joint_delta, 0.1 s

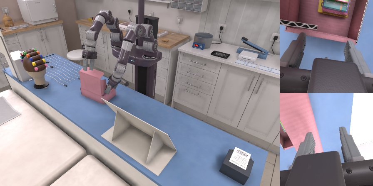R joints -25 33 15 63 -8 50 -67, 584 30 267, 34 4 -94, 94 10 34, 50. L joints 7 33 31 83 41 40 -124, 495 146 94, 6 -42 -91, -99 -12 -1, 76. Torso joints 710. Base. Camera 1285 1012 860, -66 -50 -57, -61 79 2

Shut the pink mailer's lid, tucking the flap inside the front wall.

R493462537558490450524500 L498509502495496496494500 B500500500
